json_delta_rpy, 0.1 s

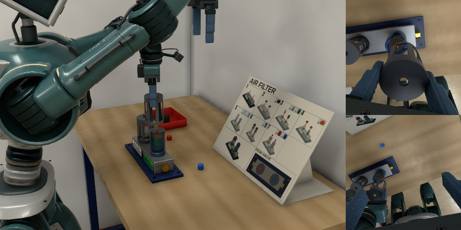R 479 -27 477, 0 0 -100, 0 -100 0, 110. L 360 110 254, 0 0 -100, -19 -98 0, 59. Base. Camera 156 -1096 674, 20 91 -36, 98 -22 -1

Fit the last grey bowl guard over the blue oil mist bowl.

{"left": {"position": {"x": 1.1, "y": 3.0, "z": -8.8}, "grip": 0.45}}
